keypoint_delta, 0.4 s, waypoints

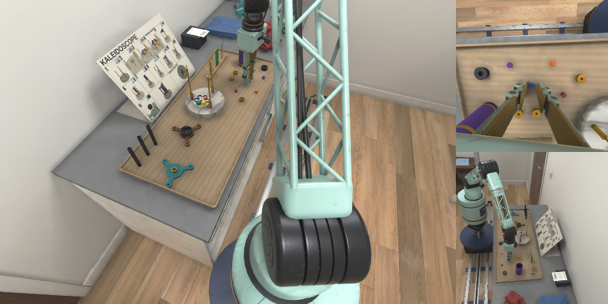R 101 678 939, 0 100 0, -54 0 -84, 29. Base. Camera 718, 0 82 58, 100 0 0

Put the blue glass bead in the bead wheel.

R500504501490500484510500516 B500500500
